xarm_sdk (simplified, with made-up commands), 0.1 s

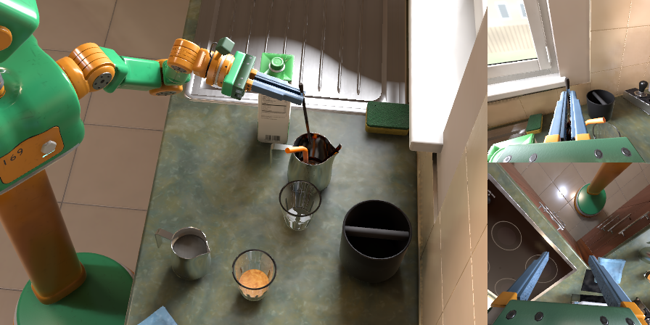R 347 -251 257, 0 0 -100, 0 100 0, 80. L 365 451 271, 83 54 -14, 54 -84 -2, 5. Camera 1039 -220 1472, -43 35 -83, 63 78 0
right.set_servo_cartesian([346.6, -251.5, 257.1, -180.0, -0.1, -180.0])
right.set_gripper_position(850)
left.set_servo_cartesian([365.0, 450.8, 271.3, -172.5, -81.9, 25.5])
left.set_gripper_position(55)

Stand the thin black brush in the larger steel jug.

right.set_servo_cartesian([346.5, -251.5, 257.1, -179.9, -0.1, -180.0])
left.set_servo_cartesian([362.9, 449.2, 238.8, -175.9, -81.9, 29.0])
left.set_gripper_position(2)
